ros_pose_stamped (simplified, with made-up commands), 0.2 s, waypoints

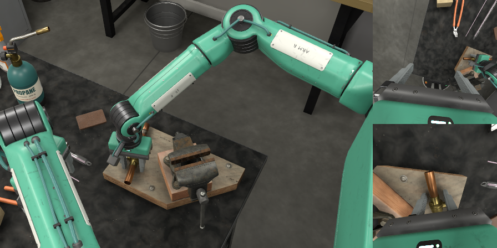R 680 -115 48, -1 5 -100, 99 13 0, 43. L 700 169 368, 0 0 -100, 0 -100 0, 110. Camera 334 481 1116, 18 -59 -79, -95 -31 1
right_pose: {position: {x: 0.6799, y: -0.1153, z: 0.0483}, orientation: {x: -0.661, y: -0.750, z: -0.015, w: 0.020}}
right_gripper: {position: 0.0429}
left_pose: {position: {x: 0.6997, y: 0.1688, z: 0.3680}, orientation: {x: -1.000, y: 0.000, z: 0.001, w: 0.000}}
left_gripper: {position: 0.1100}

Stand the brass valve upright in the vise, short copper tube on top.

right_pose: {position: {x: 0.6797, y: -0.1122, z: 0.0483}, orientation: {x: -0.661, y: -0.750, z: -0.015, w: 0.020}}
left_pose: {position: {x: 0.6998, y: 0.1690, z: 0.3679}, orientation: {x: -1.000, y: 0.000, z: 0.000, w: 0.000}}
